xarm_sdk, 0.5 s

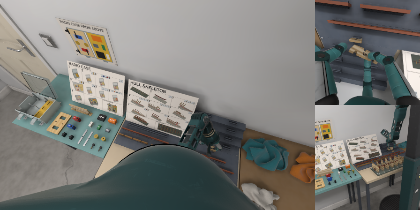R 408 -228 890, 10 -16 -98, 55 83 -8, 39, tips 0 -63 152, 9 5 153, -9 5 154. Base. Camera 99 11 1716, 52 9 -85, 16 -99 0
arm.set_servo_cartesian([407.7, -228.5, 890.5, -175.4, 9.9, 147.1])
arm.set_gripper_position(225)
arm.move_thumb(0.0, -63.5, 152.2)
arm.move_index(8.7, 5.0, 153.2)
arm.move_middle(-8.7, 5.0, 153.7)
base.move(0.0, 0.0, 0.0)

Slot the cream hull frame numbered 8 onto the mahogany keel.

arm.set_servo_cartesian([343.9, -218.0, 908.5, -191.5, 25.3, 95.8])
arm.set_gripper_position(141)
arm.move_thumb(0.0, -62.7, 152.5)
arm.move_index(-3.2, -2.2, 145.8)
arm.move_middle(2.8, -1.5, 146.8)
base.move(0.2, 0.0, 0.0)
